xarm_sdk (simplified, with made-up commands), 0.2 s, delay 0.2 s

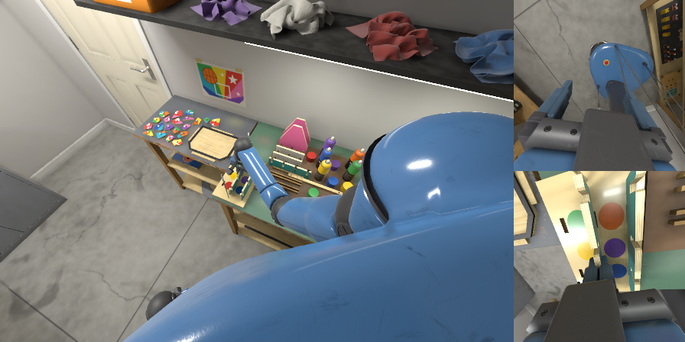R 573 -191 930, 11 8 -99, -78 -61 -14, 8. L 171 221 884, 0 0 -100, 5 -100 0, 94. Base. Head -28 58. Camera 89 -31 1741, 47 -25 -85, -47 -88 0
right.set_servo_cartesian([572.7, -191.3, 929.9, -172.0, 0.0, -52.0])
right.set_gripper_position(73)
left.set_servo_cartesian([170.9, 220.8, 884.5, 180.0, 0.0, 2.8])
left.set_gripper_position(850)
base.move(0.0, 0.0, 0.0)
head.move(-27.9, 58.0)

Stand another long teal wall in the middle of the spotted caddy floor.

right.set_servo_cartesian([574.3, -190.5, 927.3, -177.3, 0.0, -52.0])
right.set_gripper_position(1)
left.set_servo_cartesian([171.6, 220.2, 884.6, 180.0, 0.1, 2.8])
base.move(0.1, -0.1, 0.0)
head.move(-28.0, 57.9)
